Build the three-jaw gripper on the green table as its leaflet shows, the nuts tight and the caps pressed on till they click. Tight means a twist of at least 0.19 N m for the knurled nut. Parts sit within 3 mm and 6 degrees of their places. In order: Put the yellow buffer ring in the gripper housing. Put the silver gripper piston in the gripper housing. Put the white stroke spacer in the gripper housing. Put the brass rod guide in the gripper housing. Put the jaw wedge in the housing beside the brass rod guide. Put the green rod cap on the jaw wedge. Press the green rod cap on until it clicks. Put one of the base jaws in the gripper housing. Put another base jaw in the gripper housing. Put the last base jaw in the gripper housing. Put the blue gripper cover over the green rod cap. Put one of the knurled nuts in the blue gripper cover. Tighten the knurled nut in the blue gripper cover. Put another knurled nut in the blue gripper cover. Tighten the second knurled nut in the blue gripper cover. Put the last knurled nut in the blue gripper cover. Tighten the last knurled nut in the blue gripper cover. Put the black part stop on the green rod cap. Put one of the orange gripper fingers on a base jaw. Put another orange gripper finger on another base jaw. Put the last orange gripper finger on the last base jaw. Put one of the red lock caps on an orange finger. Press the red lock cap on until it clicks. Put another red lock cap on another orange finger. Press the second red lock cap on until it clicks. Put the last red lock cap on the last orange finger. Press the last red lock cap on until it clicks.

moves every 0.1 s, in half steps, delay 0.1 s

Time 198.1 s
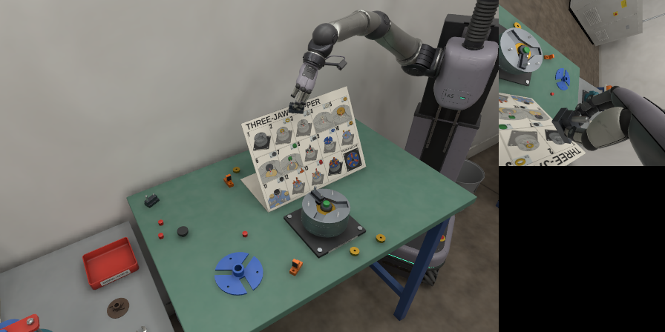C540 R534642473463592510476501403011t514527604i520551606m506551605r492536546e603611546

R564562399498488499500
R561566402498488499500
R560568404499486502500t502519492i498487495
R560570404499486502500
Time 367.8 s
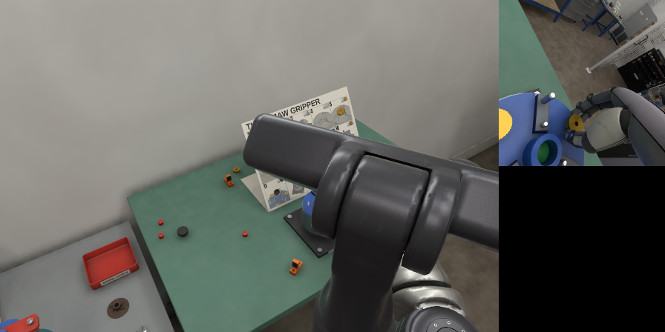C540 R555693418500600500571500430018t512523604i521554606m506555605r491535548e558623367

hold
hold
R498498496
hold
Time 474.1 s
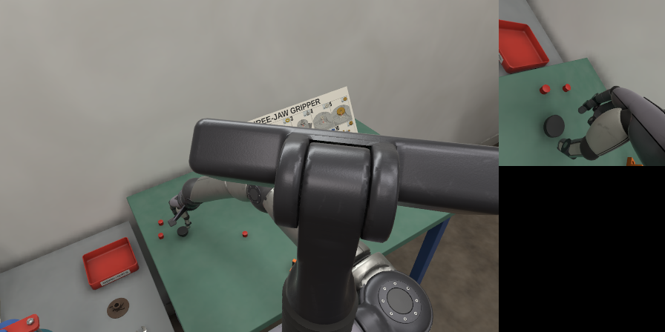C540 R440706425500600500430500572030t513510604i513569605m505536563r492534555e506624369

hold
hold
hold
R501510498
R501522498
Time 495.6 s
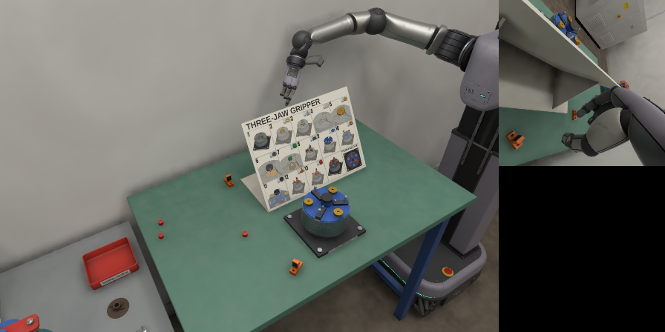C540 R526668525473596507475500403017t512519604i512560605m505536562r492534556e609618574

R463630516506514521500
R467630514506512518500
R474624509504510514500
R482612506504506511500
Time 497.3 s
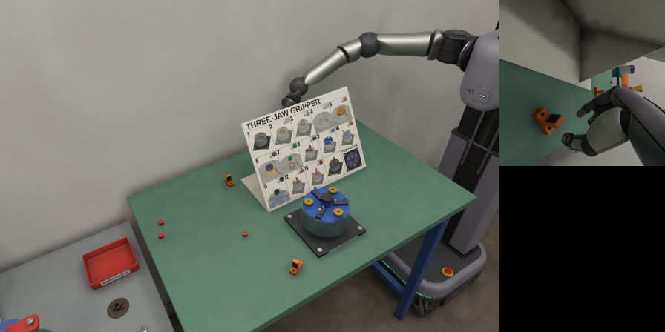C540 R518704528462591514466500406017t512519604i512560605m505536562r492534556e605634568

hold
R504508498
R506520500502502501500
R507528498
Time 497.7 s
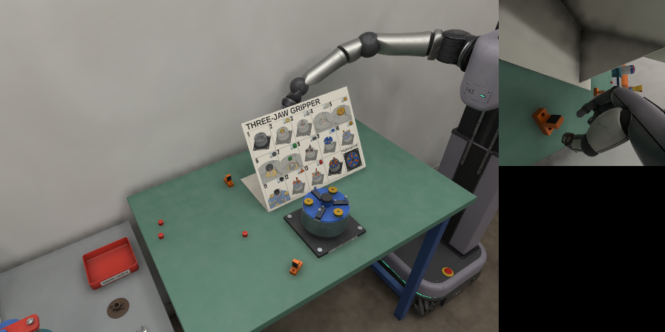C540 R518705528462591514466500406017t512519604i512560605m505536562r492534556e605635568

R506530500
R504524498
R504520498
R503514497
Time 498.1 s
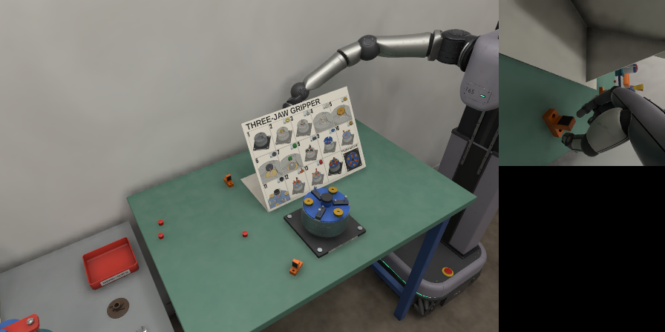C540 R518710528462591515465500406017t512519604i512560605m505536562r492534556e605638567

R501510498
hold
hold
R503500500
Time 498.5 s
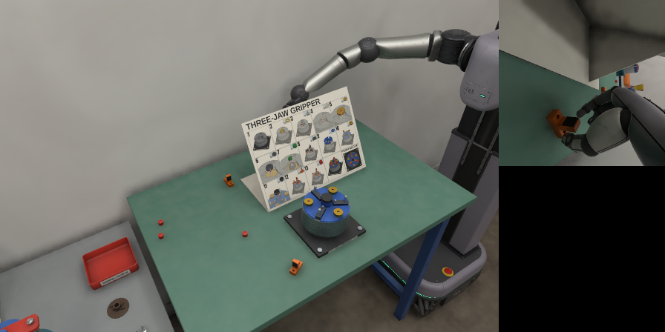C540 R518711528462591514465500406017t512519604i512560605m505536562r492534556e605639566

Rt500504500i500497500
Rt500505500i500496500
hold
Rt500504500i500496500
Rt500503500i500496500
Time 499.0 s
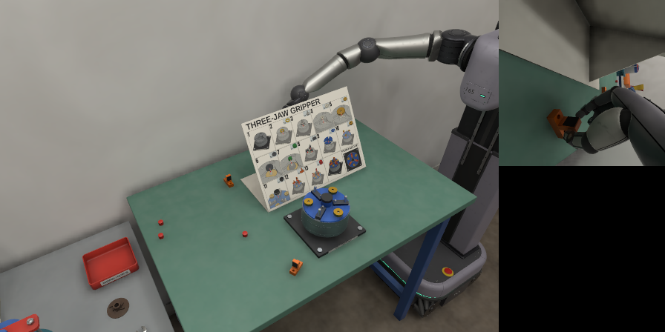C540 R518711528462591514465500406010t512524604i513557605m505536562r492534556e605639566

Rt500503500i500496500
Rt500503500i500496500
Rt500499500i500496500
Rt501504499i501496499m500500499r500500499
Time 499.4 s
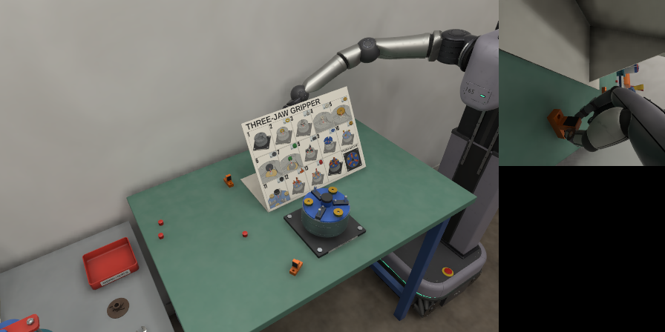C540 R518711528462591514465500406007t512525605i513553606m505536562r492534556e605639566

Rt501511497i502491497m500500498r500500498
R503496500t501516495i502487495m500500497r500500497
R503492500t501515495
R503484500t501515495i502486495m500500497r500500498
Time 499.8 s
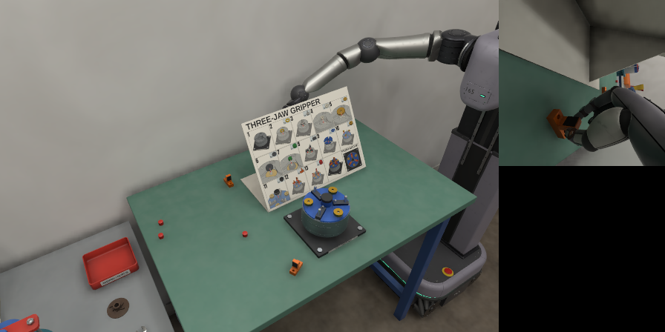C540 R518711528462591514465500406005t513527604i513552605m505536560r492534553e605639566

R503476500r500500498
R501468498m500500497r500500498
R503464497t502515495r500500498
R504466498
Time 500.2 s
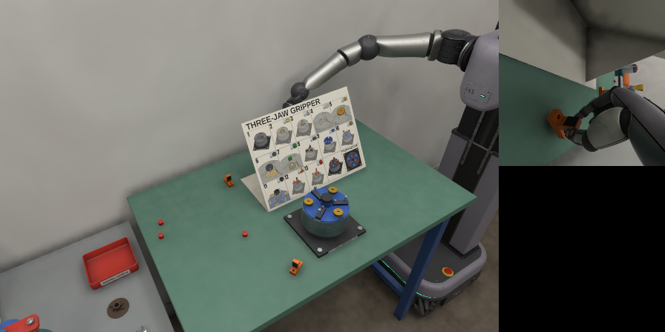C540 R518707528462591514465500406005t513527604i513552605m505537557r492534551e605636567

R504476498m500500497r500500498
hold
hold
Rm500501498r500501498
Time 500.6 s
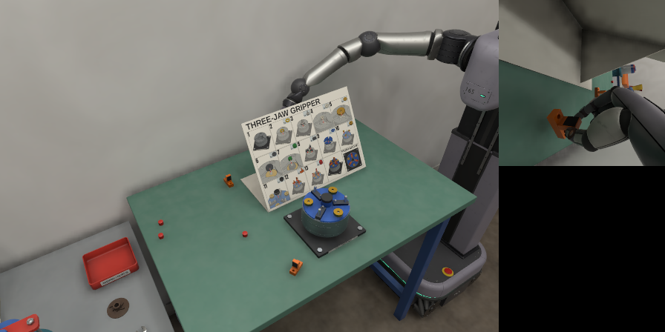C540 R518705528462591515466500406005t513527604i513552605m506537554r492534549e605634568

hold
hold
R504476498499500502500e504494511
R504452495499498502500r500501499
R505418491499494502500
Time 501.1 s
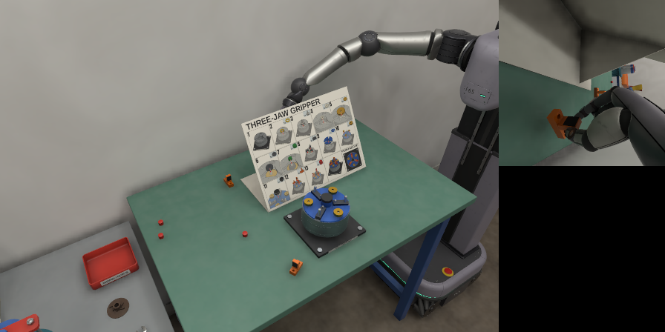C540 R518702528461591514466500406005t513527604i513552605m506538553r492535547e605633569

R509396484500490500500
R511380478500484500500
R513376472500480500500
R514376465500476500500
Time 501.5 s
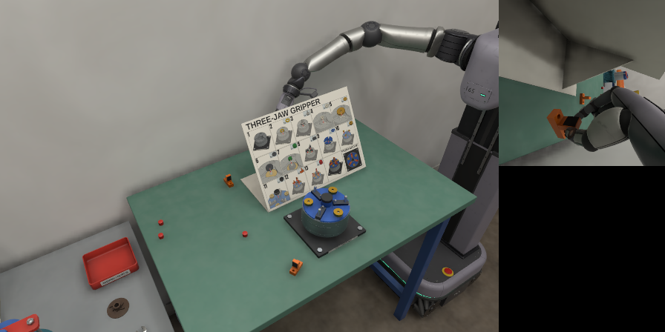C540 R520684525460591511473500404005t513527604i513552605m506538553r492536547e607624572

R515376463500472500500
R516376459500470500500
R519376459500468500500
R522376461500466500500
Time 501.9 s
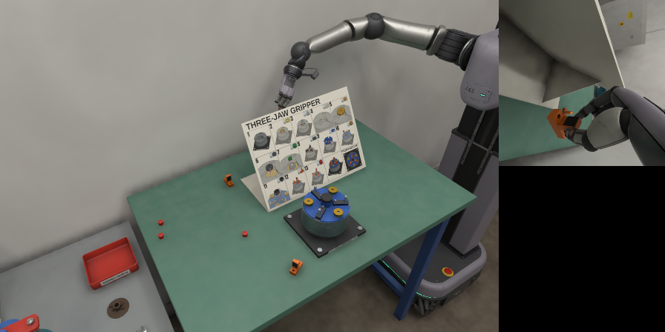C540 R522664518459591504489500401005t513527604i513552605m506538553r492536547e607617570

R527378465500464500500e499472470
R543388468500462500500
R560400466500460500500
R569408456500458500500
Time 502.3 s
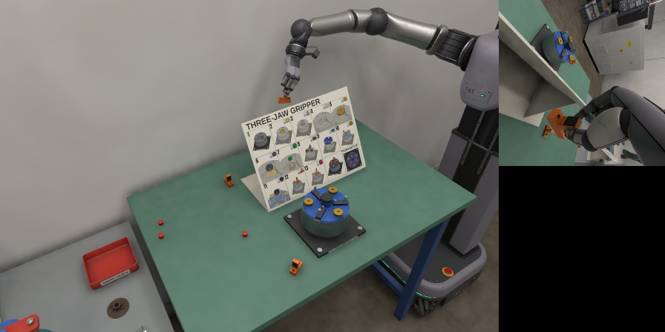C540 R527645512459591495511500401005t513527604i513552605m506538553r492536546e608612567

R570414444500456500500
R566426438501458498500
R557438438501462498500
R544458451500470500500
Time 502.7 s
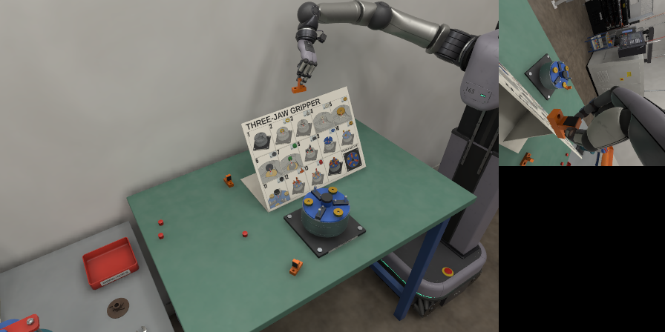C540 R538633503461591486534500406005t513527604i513552605m506538553r492536546e608607563

R532478465498478499500
R520492480
hold
hold
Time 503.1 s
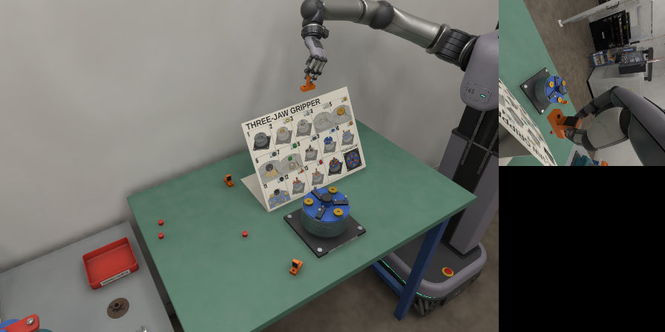C540 R542630498463591482543499410005t513527604i513552605m506538553r492536546e608606561

hold
hold
hold
B499504500
B498512500
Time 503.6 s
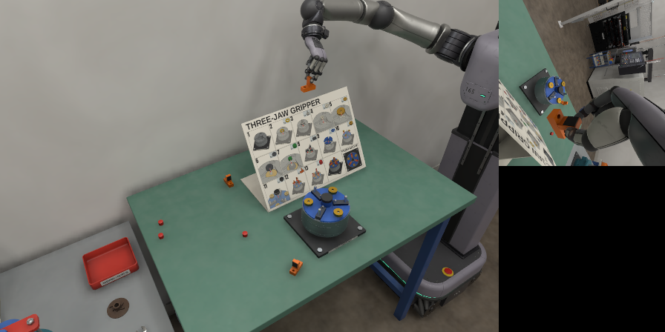C540 R542630498464591482543499410005t513527604i513552605m506538553r492536546e608606560

B497521499
R509494492 B496530499
B494538499
B493545499
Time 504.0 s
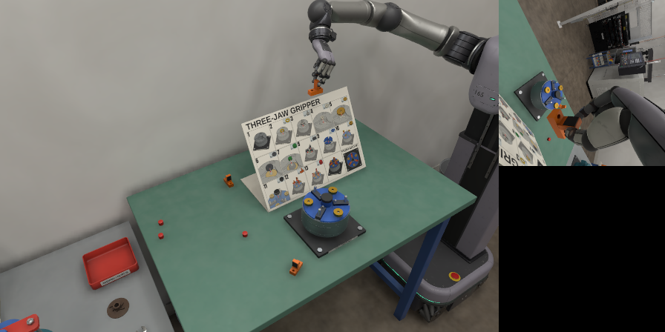C540 R550630488464591482543499410005t513527604i513552605m506538553r492536546e616606551

B492551498
B492557498
B491562498
B490566498
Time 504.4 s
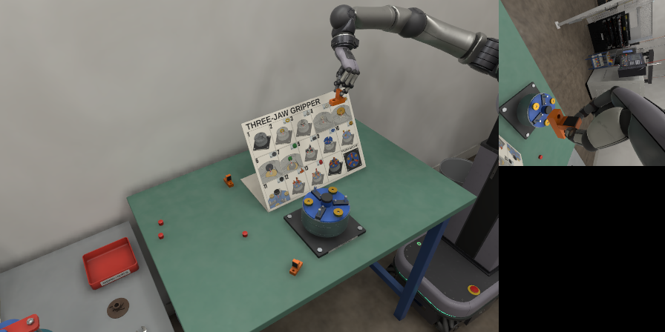C540 R564630470464591482542499409005t513527604i513552605m506538553r492536546e631606532

B489568497
B489569497
B490570498
B490569498
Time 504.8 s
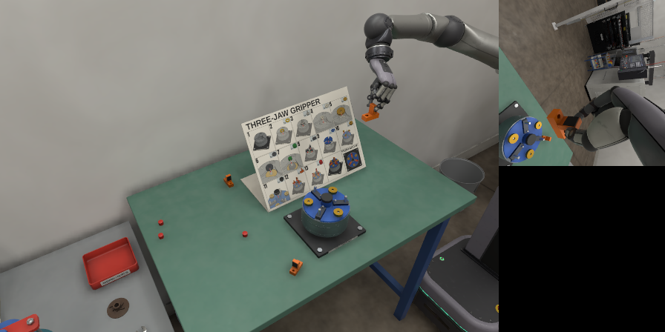C540 R583630448463591482542499409005t513527604i513552605m506538553r492536546e650606509

B490567498
B490564498
B491561498
B491556498
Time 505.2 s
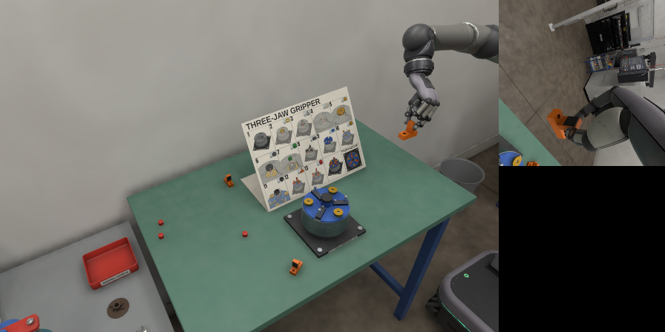C540 R600630426463591483541499409005t513527604i513552605m506538553r492536546e667606487

B492549498
B494542499
B495535499
B496527499
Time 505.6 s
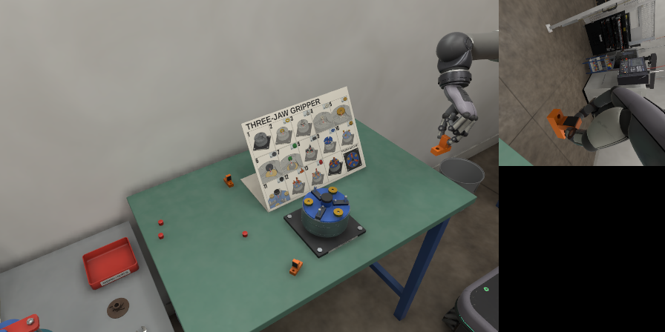C540 R611630411463591483540499409005t513527604i513552605m506538553r492536546e679606472

B497519499
B498510500
hold
hold
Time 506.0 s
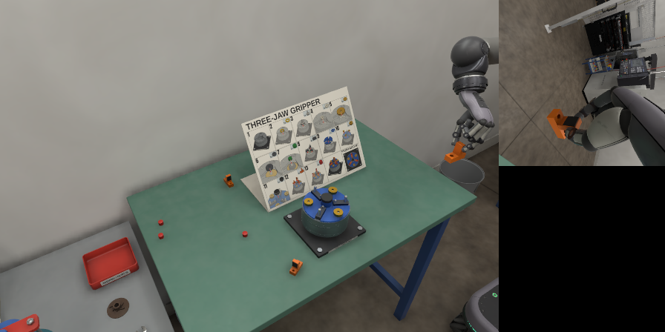C540 R615630407463591483540499409005t513527604i513552605m506538553r492536546e682606468

hold
hold
hold
hold
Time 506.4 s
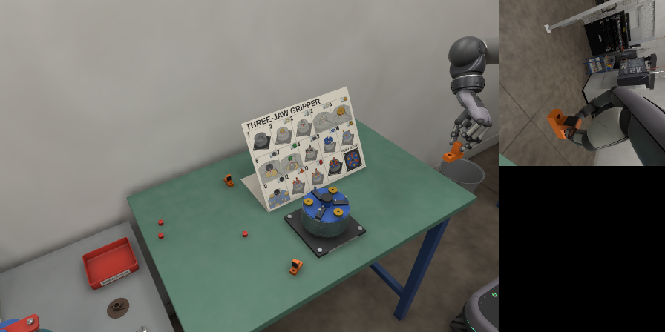C540 R614630408463591483540499409005t513527604i513552605m506538553r492536546e682606468

B504501497
B510502493
B517504488
B524505483
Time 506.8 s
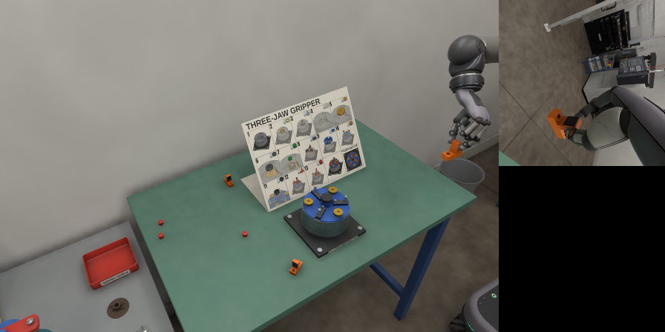C540 R612630409463591483539499408005t513527604i513552605m506538553r492536546e680606468

B531506478
B538508473
B544509469
B549509465
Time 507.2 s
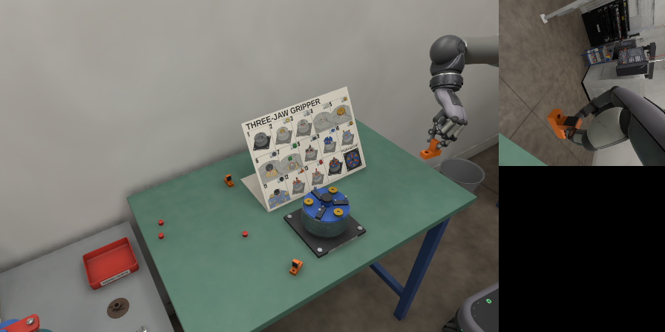C540 R598630412461591486531499405005t513527604i513552605m506538553r492536546e671606465

B554510461
B558511458
B562512455
B566512453
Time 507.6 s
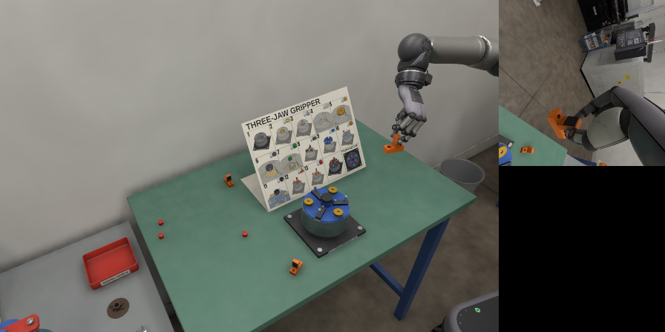C540 R577630419460591491519499402005t513527604i513552605m506538553r492536546e656606463

B569512451
B571512449
B571513449
B572513449
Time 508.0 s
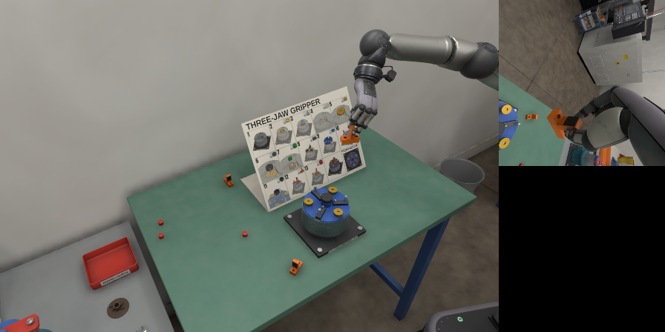C540 R553630432459591497504499400005t513527604i513552605m506538553r492536546e639606463

B571513449
B570512449
B569512451
B566512453
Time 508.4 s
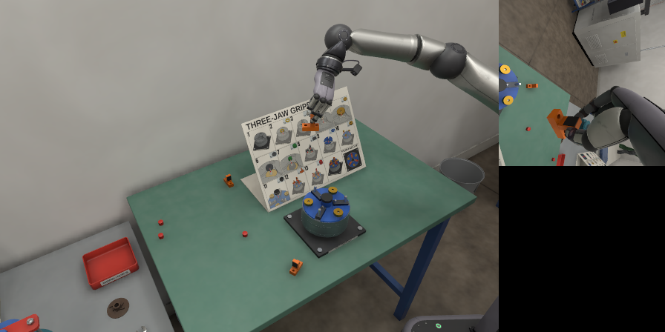C540 R532630447459591503489499401005t513527604i513552605m506538553r492536546e621606466

B563512455
B559511458
B554510461
B549509465
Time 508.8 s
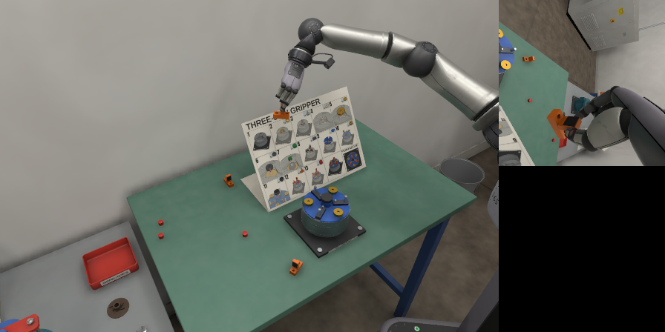C540 R515630463460591509477499403005t513527604i513552605m506538553r492536546e606606471

B544508468
B537508473
B531507478
B524505483
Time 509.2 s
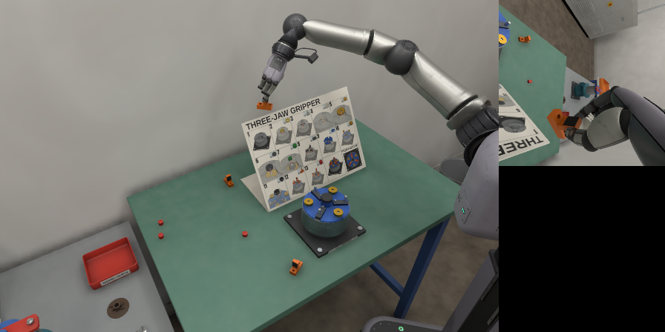C540 R506630475461591512469499405005t513527604i513552605m506538553r492536546e597606474

B517503487
B510502492
hold
hold
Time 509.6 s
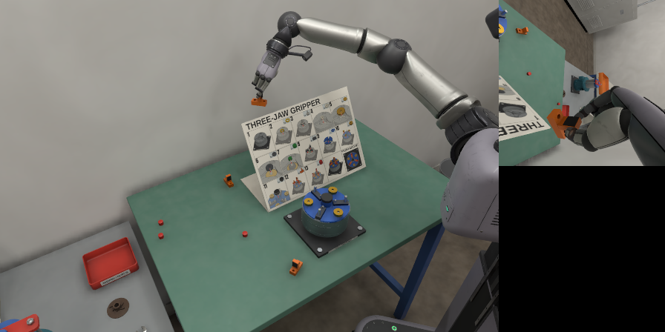C540 R503630479461591513466499406005t513527604i513552605m506538553r492536546e595606476

R511502481503490500500
R520512467503480500500
R532530446503464500500
R546548429500452500500
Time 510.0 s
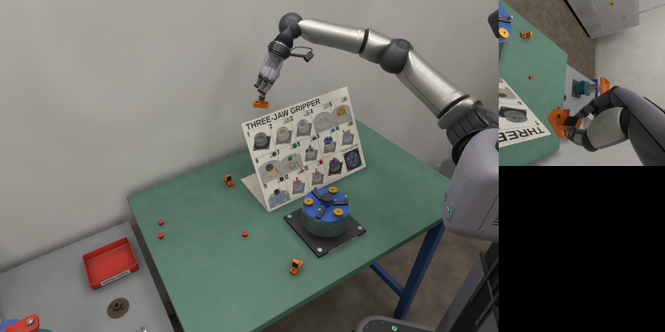C540 R506632474460591510475500403005t513527604i513552605m506538553r492536546e597607477

R557560417500444500500
R562564411500440500500
R562564408500438500500
R562562408498438499500
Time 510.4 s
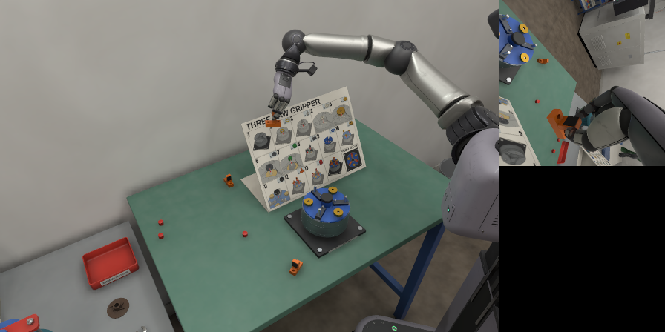C540 R515642460459591497508501400005t513527604i513552605m506538553r492536546e602611481

R563560407498438499500
R564558408498438499500
R566556406500438500500
R564554408500438500500
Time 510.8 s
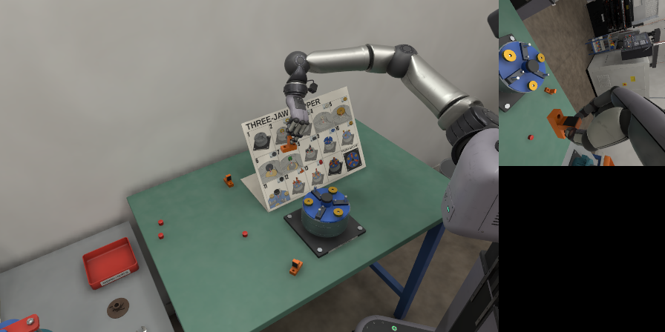C540 R526653445463591483542500409005t513527604i513552605m506538553r492536546e602614483

R564552408500438500500e486520498
R564554408500438497500
R565558411501438498500
R561564415500442500500
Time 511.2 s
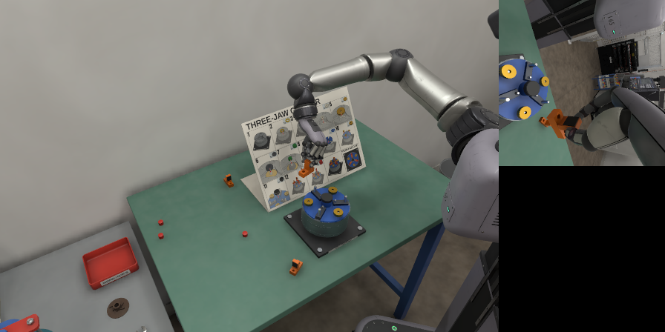C540 R537662430471591471571500430005t513527604i513552605m506538553r492536546e599617482

R549572432500454500500
R534576450498466499500
R520568473
R510554485
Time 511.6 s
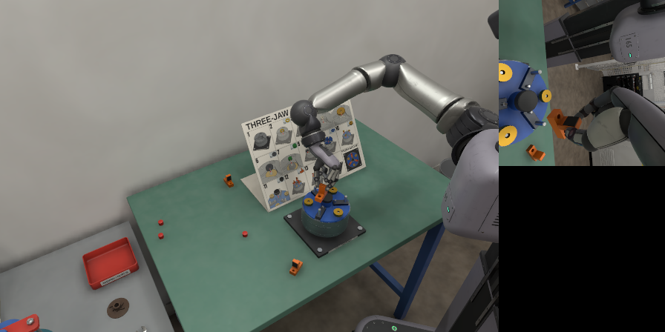C540 R544674420479591465585500448005t513527604i513552605m506538553r492536546e595620480

R505534494
R503516497
hold
hold
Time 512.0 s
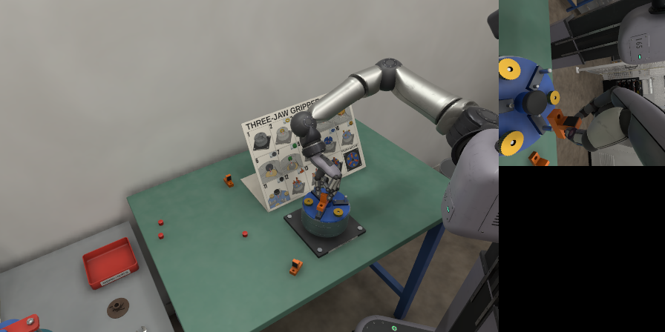C540 R544679420479591465586500448005t513527604i513552605m506538553r492536546e594622480

hold
hold
hold
R498500499
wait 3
R501498498
R500500500500496500500
R502502501498494499500
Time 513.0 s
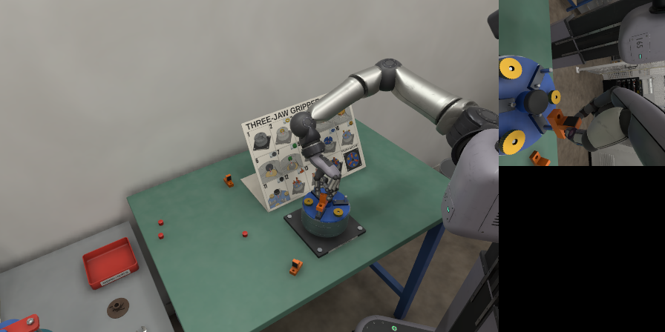C540 R544679420479591465586500449005t513527604i513552605m506538553r492536546e594622480

R500504500
R501504498
R501504498
R501506498
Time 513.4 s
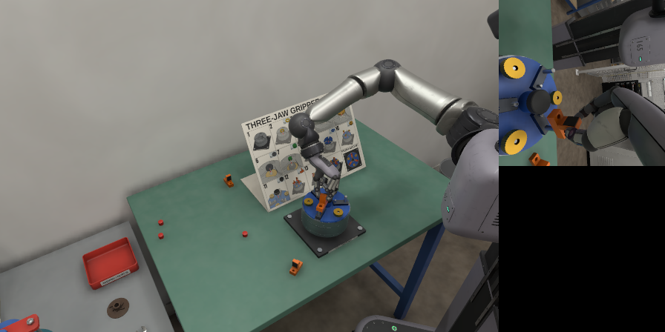C540 R544680420481591464587499450005t513527604i513552605m506538553r492536546e593622480

R501506498
R500506497
R500508497
R500512497
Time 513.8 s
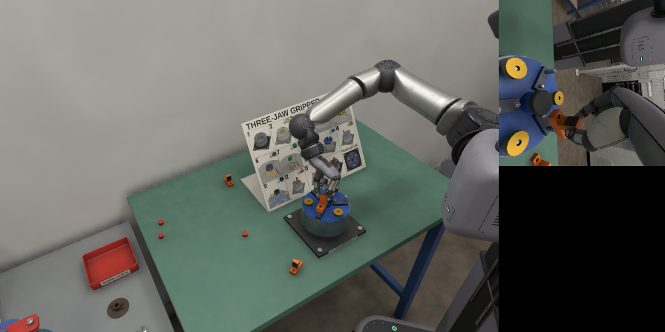C540 R544680421480591464587499450005t513527604i513552605m506538553r492536546e593623480

R500498497
hold
hold
hold
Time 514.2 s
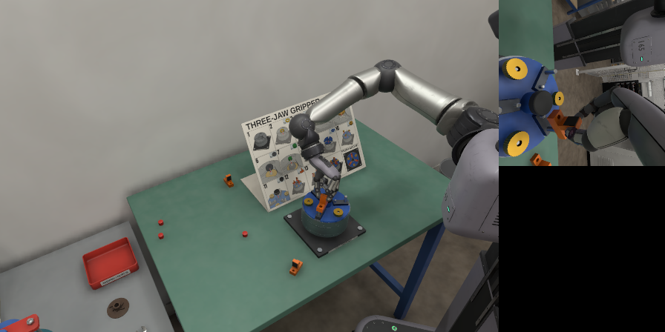C540 R544680421481591464587499450005t513527604i513552605m506538553r492536546e593622480

hold
hold
R500494497
R500488497500500503500
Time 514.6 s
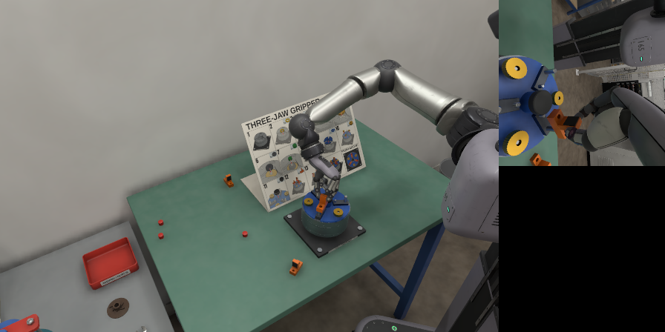C540 R544680421481591464587499450005t513527604i513552605m506538553r492536546e593622480

R500488497
hold
hold
hold
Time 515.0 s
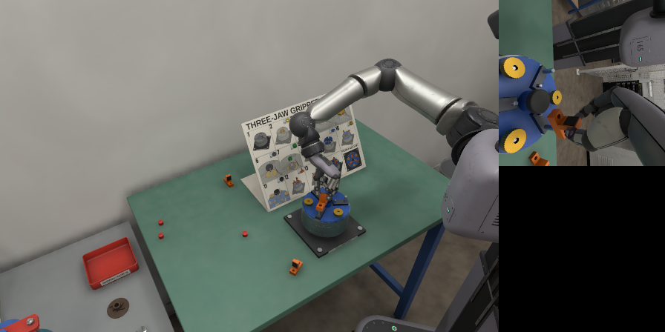C540 R544679420479591464587500450005t513527604i513552605m506538553r492536546e594622480

hold
R500498497501500498500
R501498496500500497500
R501502496
R503504497500500497500
R501506498
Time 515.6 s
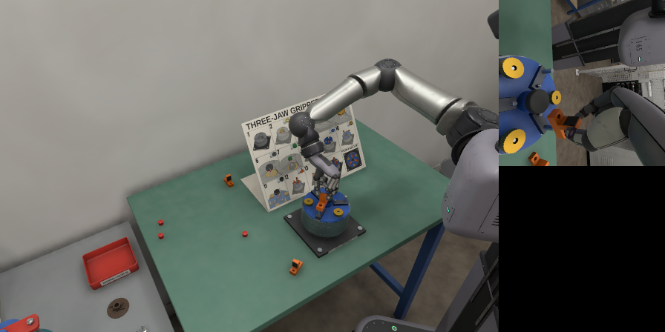C540 R544679420481591464587499450005t513527604i513552605m506538553r492536546e593622480

R501506498
R500506497
R500506497
R500508497
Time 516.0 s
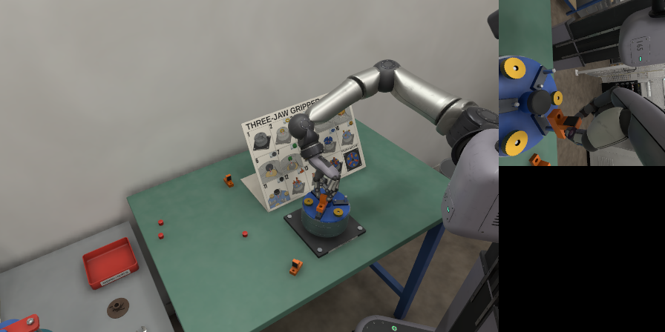C540 R544680420481591464587498450005t513527604i513552605m506538553r492536546e593622479

R501510498
R500498497
hold
hold
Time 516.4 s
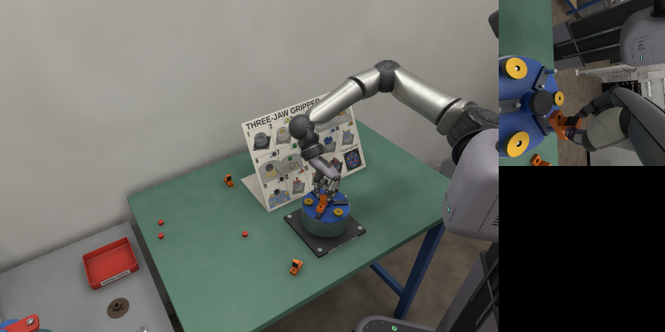C540 R544680420481591464587498450005t513527604i513552605m506538553r492536546e593622479

hold
hold
R501500498
hold
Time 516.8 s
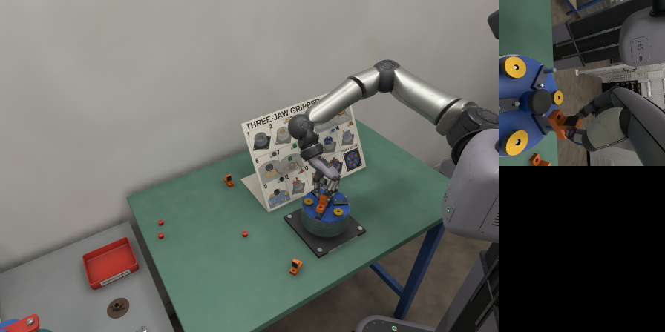C540 R544680420481591464587498450005t513527604i513552605m506538553r492536546e593622479

R501496498502500501500
R501492498502500504500
R501488498
R501488498
